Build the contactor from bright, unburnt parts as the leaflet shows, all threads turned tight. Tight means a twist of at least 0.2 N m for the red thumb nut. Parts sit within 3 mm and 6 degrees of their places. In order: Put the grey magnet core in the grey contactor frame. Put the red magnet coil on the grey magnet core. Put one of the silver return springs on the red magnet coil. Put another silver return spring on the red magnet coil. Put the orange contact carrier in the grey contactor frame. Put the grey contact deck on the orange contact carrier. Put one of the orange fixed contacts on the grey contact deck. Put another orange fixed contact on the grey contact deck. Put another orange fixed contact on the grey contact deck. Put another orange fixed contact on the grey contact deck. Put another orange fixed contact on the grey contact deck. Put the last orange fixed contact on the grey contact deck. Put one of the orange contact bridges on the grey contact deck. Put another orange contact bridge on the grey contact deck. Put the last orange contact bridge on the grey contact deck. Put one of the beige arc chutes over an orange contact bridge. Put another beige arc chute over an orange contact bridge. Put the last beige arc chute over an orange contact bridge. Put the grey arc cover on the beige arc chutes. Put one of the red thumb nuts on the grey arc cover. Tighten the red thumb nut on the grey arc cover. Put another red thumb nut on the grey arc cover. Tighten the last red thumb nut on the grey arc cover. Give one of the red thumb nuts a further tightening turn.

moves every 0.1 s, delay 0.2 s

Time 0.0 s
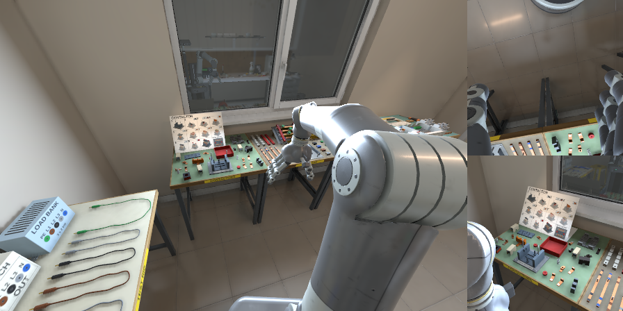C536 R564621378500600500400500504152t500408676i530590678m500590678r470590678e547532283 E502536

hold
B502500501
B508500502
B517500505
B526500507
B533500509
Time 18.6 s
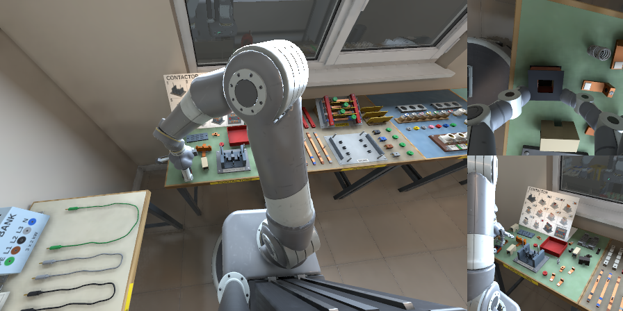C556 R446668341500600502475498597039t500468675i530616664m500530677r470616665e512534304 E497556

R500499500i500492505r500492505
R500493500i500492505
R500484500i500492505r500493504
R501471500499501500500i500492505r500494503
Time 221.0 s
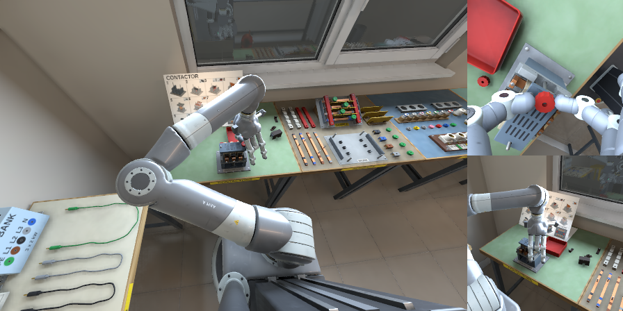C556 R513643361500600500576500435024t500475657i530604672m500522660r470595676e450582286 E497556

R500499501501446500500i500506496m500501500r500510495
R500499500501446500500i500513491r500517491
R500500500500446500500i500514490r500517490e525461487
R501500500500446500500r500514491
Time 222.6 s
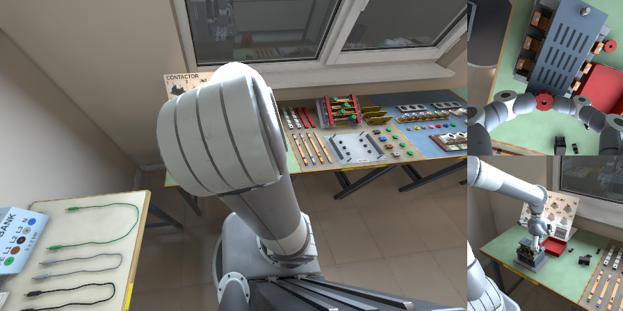C556 R513643362499600500457499590017t500478657i530615664m500518658r470616664e498530274 E497556

R500499500500534500500t500510496i500492505m500485493r500492505
R500500501500548499500t500509496i500493504m500486494r500492505
R500500501500552499500i500493504m500488494r500492505e453529502
R500500501500552500500t500508497i500493504m500489495r500492504
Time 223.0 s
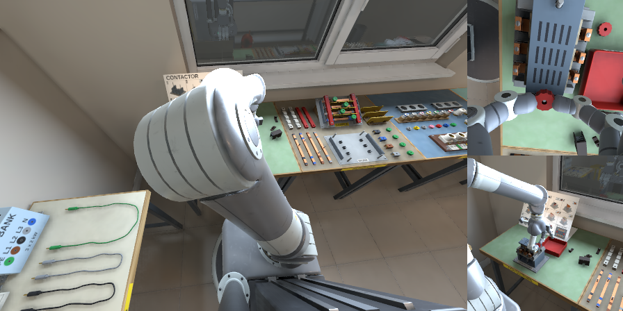C556 R513643362500600500500500600017t500478657i530606670m500518659r470606670e488535274 E497556

R500500501500552500500t500507497i500494503m500490495r500492504e458535506
R500500501500552500500i500494503m500491496r500493503
R500500501500551500500i500495503
R500500501500552501500t500506497m500492496
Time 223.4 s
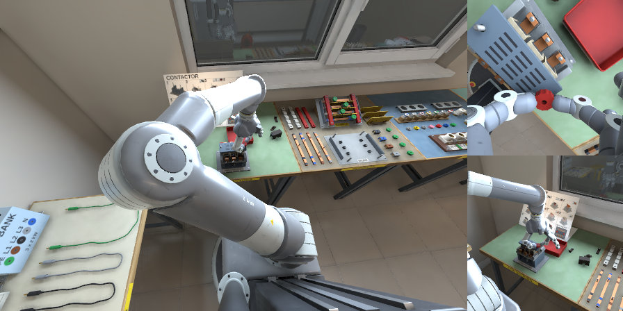C556 R513643361501600501572499569017t500477657i530598674m500518659r470597675e469550276 E497556

R500500502500552501500e471541514
R500500502499552500500
R500500502499552500500i500499500
R501500502500552500500
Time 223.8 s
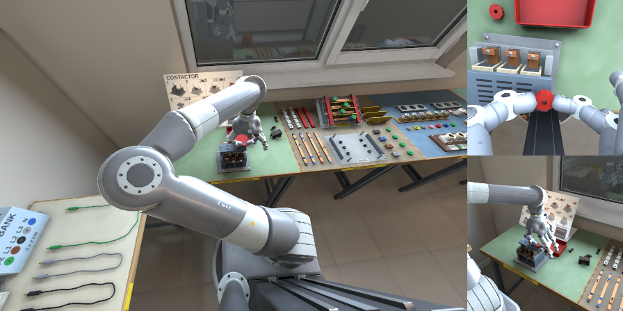C556 R513643361501600500600499496018t500477657i530595676m500519659r470595676e456568281 E497556

R501500501500552500500
R501500501499552501500
R501500502499552501500e492537520
R501500502499545501500t500503499m500495498
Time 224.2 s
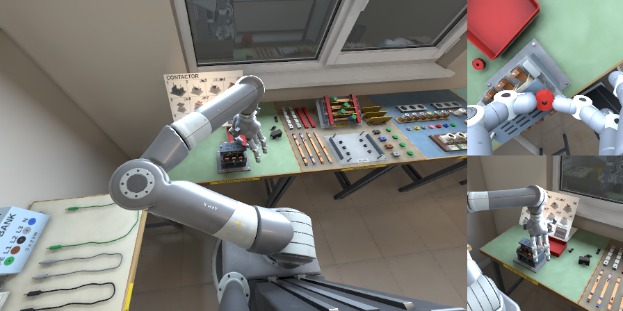C556 R513643361501600500566500425018t500478657i530594676m500519659r470595676e449585287 E497556

R501500501500533500500t500499500m500499500
R502500501500520501500t500498500m500501500
R501500501499508501500t500496500m500502500
hold
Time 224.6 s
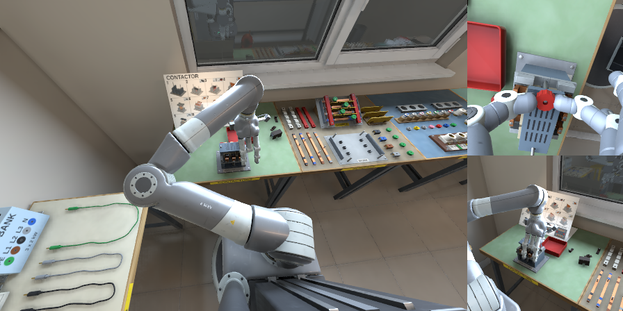C556 R513643361500600500520500402021t500477657i530594676m500521660r470595676e447597291 E497556

Rt500498500i500502499r500502499
hold
R500496500500497500500t500497500i500511495m500503499r500511495
R499488501500493500500i500516491m500504500r500516492
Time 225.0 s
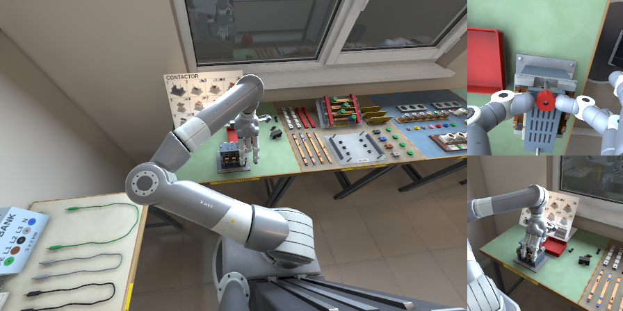C556 R513643361500600499518500402025t500474657i530595675m500523660r470596675e447596292 E497556

R495484505499483501500i500517490m500504500r500521488
R488484511498469502500t500499501i500516489m500502501r500517488
R482489516498459502500i500512492r500512491
R478496519498455502500i500509493e512469496
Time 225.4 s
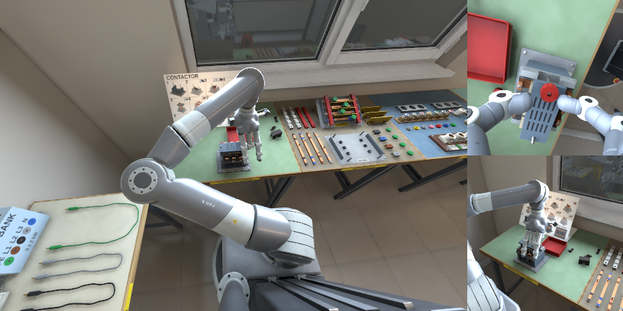C556 R510637364499600498545498411031t500472657i530614665m500526660r470618663e450585290 E497556

R476503520497453501500i500506495m500499500r500503497
R476508521497453500500r500504496
R476511520497454500500r500504496
R477513519497454500500r500505496
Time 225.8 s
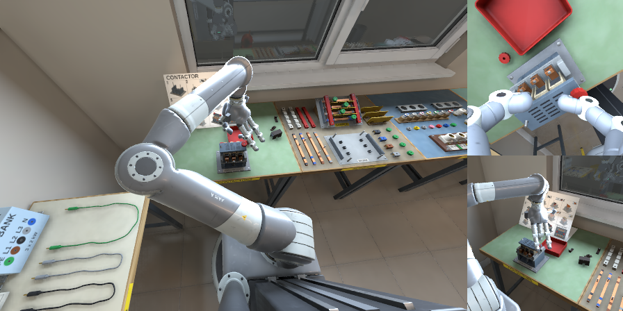C556 R500638373501600492593496463031t500472658i530623658m500526660r470619662e456572290 E497556

R478516518498453499500i500501499e506492504
R479519517498453499500r500505496e503497503
R481523514498454498500r500502498e502498502
R485526512499454498500e500499498
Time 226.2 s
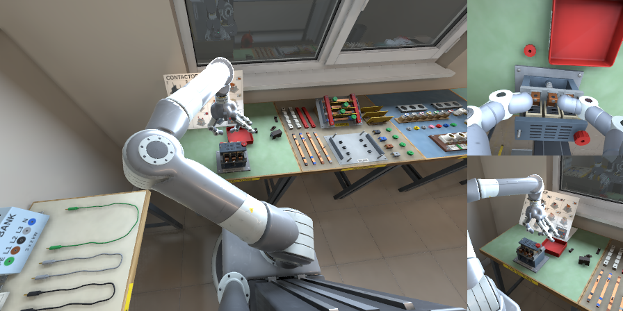C556 R490645381509599490593495535031t500472658i530624657m500526660r470624658e460567293 E497556

R489528508500456498500r500501499
R493530505500460497500r500503497
R496529503501470497500r500503497
R499526501501484499500
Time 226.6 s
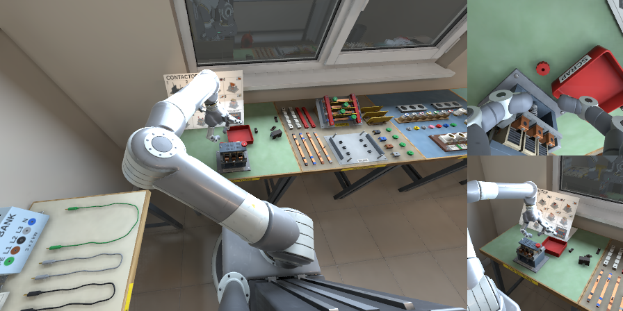C556 R485657386518598497550494586031t500472658i530625657m500526660r470623659e460567292 E497556

R501518499r500503497
R502508499500500500500
R501502500
hold
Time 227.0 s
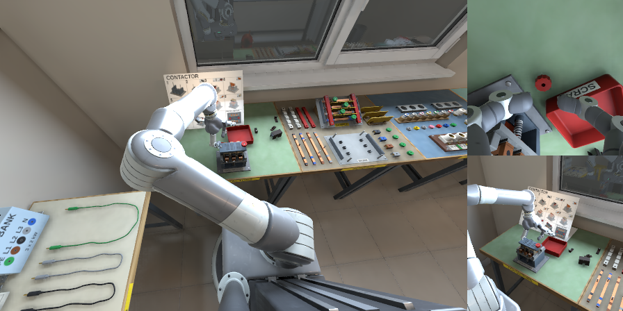C556 R484665386519598500537493593031t500472658i530625657m500526660r470622659e459568292 E497556

hold
R501504500499500501500
R501509500498500501500
R501513501497500502500e499507509
R500515500497500502500t500504500m500496500r500502498
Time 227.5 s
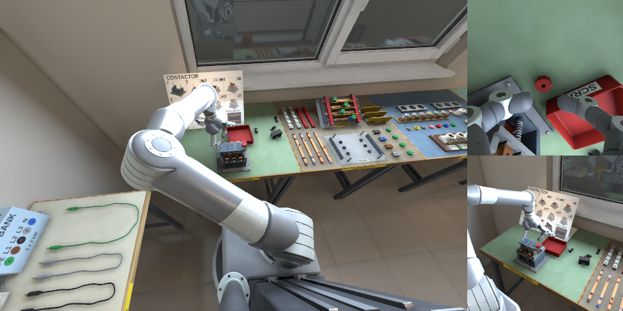C556 R484666386518598499537494593031t500472658i530625657m500526660r470622659e459569294 E497556

R500515500498501501500t500505500m500495500
R501512500m500495500
R500508500499500501500t500504500m500495500
R500505500t500503500m500495500
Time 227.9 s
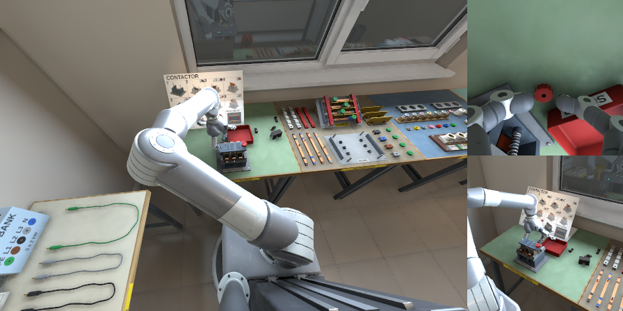C556 R484672386517598496538497593024t500475658i530625657m500522660r470626656e458572296 E497556

Rt500503500
Rt500499499m500499499
Rt500501498i500498502m500496497r500496504
Ri500494505m500495497r500494506
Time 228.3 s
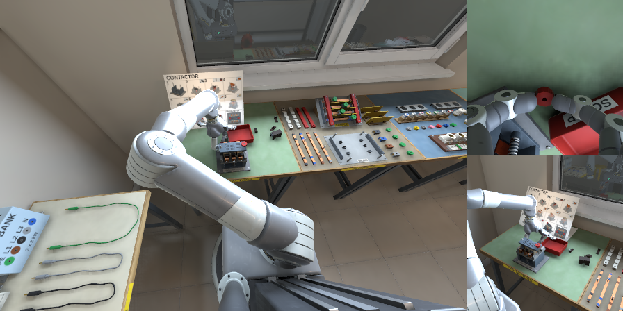C556 R484673387517598498538496593018t500478658i530625657m500519661r470627655e458572296 E497556

Rt500503499i500493506m500495498r500492507
Ri500492506r500491508
Ri500493505
R501502499i500495504r500493507
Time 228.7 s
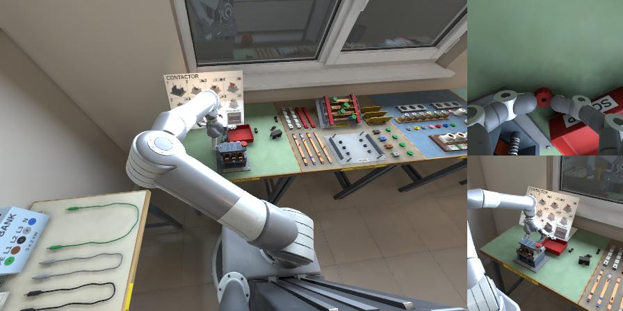C556 R484672387517598498537496593016t500477657i530619661m500517659r470628654e458572296 E497556

R501500499
R501497499t500503499i500498502m500496499r500492507
R500494500i500498502m500495499r500491508
R500488500498499502500t500504499i500497502m500494498r500492507
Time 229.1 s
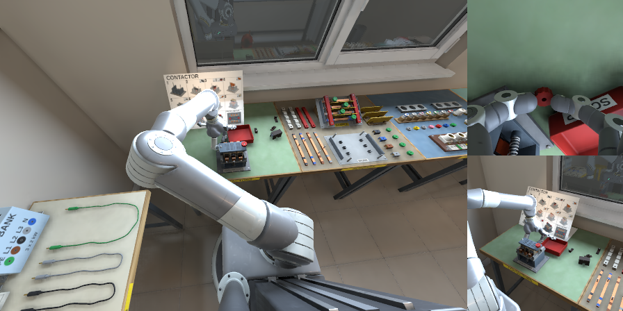C556 R484672386517598497538496593016t500478658i530614666m500517659r470625657e458572296 E497556

R498482499t500505498m500492497r500493505
R493481498500497502500m500491496r500495503
R487485498502495502500t500506497i500495503m500490495r500496503
R483492496503494502500t500505498i500493504m500491496r500492505
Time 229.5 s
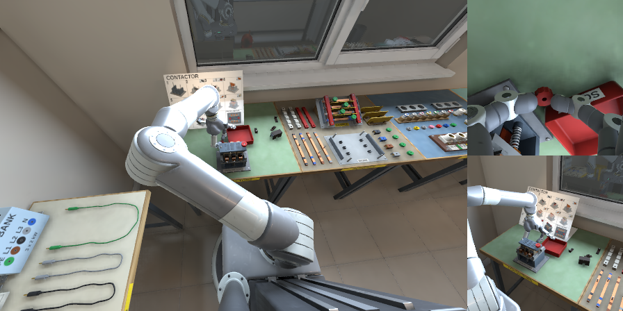C556 R484666386515599497536497593016t500478658i530610668m500517661r470615665e461567294 E497556

R480498496504493502500t500504498i500492505m500492496r500492505e496497484
R480504496504493503500i500493504m500493497r500492505e495501485
R482509496503494503500t500503499i500494503m500494497r500493504e496501488
R488514497502496502500i500498501
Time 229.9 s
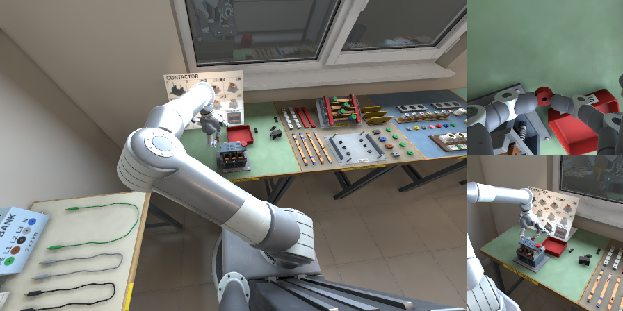C556 R476663385512599503527493596016t500478658i530603672m500517661r470607670e460565288 E497556

R495518499502497501500m500495497r500498501
R498518500i500503498
R500513500t500502499m500496498r500501499
R501507500t500501500i500501500m500499500
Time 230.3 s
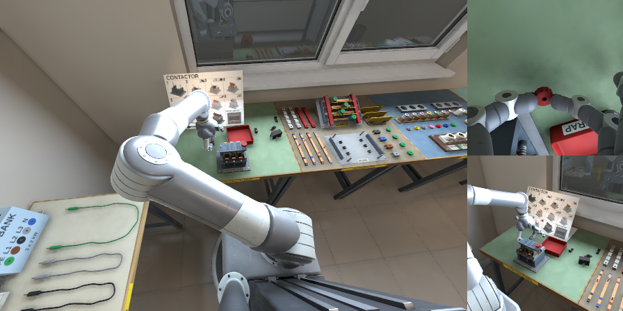C556 R471670384510599507521491597016t500478658i530600674m500517661r470602673e458567287 E497556

Rt500499500i500498501m500501500r500499500
Rt500498500m500502500r500500501
Rt500496500i500498501m500504500
Rt500495500m500505500
